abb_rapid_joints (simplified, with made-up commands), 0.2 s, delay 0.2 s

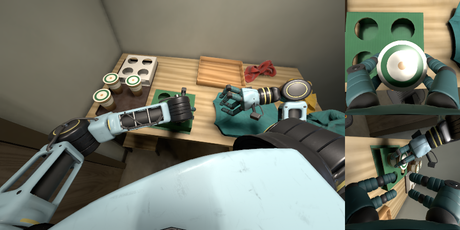R joints -31 19 54 134 104 -98 -56, 300 -302 1000, 44 76 -48, 29 39 88, 22, tips 19 -19 109, 19 19 109, -19 19 109, -19 -19 109. L joints 63 -4 -88 100 36 -87 158, 369 -172 908, 42 -26 -87, -53 -85 0, 75, tips 19 45 131, 19 -47 131, -19 -41 131, -19 40 131. Torso joints 705. Base. Camera 114 -27 1388, 46 -18 -87, -37 -93 0
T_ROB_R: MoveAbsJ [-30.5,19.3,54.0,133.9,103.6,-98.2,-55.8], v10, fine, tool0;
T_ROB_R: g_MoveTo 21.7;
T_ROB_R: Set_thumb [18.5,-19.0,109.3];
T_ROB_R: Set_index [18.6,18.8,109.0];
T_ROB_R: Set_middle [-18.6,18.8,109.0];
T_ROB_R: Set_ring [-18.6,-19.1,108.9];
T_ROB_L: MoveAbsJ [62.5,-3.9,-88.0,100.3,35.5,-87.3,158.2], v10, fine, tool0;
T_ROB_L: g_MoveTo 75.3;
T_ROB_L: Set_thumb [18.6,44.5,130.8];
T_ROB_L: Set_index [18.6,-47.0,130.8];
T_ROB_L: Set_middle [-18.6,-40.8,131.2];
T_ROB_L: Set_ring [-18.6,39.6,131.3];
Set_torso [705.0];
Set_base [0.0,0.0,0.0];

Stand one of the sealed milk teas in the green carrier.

T_ROB_R: MoveAbsJ [-30.5,19.3,54.1,134.0,103.7,-98.2,-55.7], v10, fine, tool0;
T_ROB_R: g_MoveTo 21.8;
T_ROB_R: Set_index [18.6,19.1,109.2];
T_ROB_R: Set_middle [-18.6,19.0,109.1];
T_ROB_R: Set_ring [-18.6,-19.0,109.0];
T_ROB_L: MoveAbsJ [61.0,-3.6,-88.6,99.9,33.9,-86.5,158.0], v30, fine, tool0;
T_ROB_L: g_MoveTo 60.6;
T_ROB_L: Set_thumb [18.6,39.5,131.8];
T_ROB_L: Set_index [18.6,-38.9,131.8];
T_ROB_L: Set_middle [-18.6,-32.8,131.2];
T_ROB_L: Set_ring [-18.6,32.5,131.3];
